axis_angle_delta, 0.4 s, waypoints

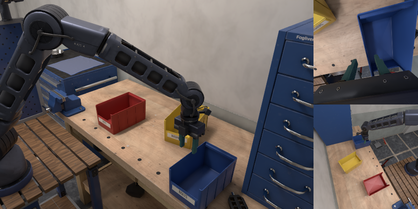R 695 447 156, 3 0 -100, 100 1 3, 50. Camera 1153 -190 766, -62 62 -48, 71 71 0

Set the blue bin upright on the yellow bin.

position: 0.6 0.1 -5.1
